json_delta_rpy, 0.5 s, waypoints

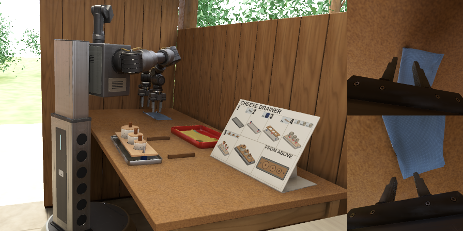R 542 15 64, 0 0 -100, 90 -43 0, 40. L 623 214 65, 0 0 -100, 90 -43 0, 37. Base. Camera -991 -1479 458, 74 64 -19, 66 -74 6

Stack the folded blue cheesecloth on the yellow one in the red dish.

{"right": {"position": {"x": -3.3, "y": -2.8, "z": -50.3}, "rotation": {"roll": 0.0, "pitch": 0.1, "yaw": 0.0}}, "left": {"position": {"x": -0.6, "y": -1.5, "z": -50.2}, "rotation": {"roll": 0.0, "pitch": 0.1, "yaw": 0.0}}}
